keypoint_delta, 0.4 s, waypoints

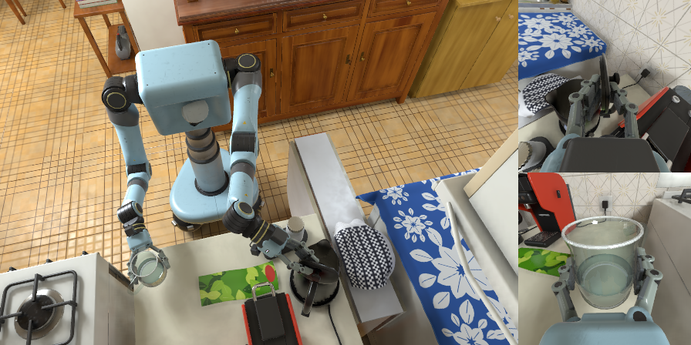R -375 1097 339, 44 13 -89, -90 0 -44, 89. L 107 908 298, 81 38 -45, -43 -15 -89, 15. Camera 1948, -3 84 55, 100 3 0

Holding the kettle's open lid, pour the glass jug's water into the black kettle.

R503474490481500495535500514 L502473502500500504495497491
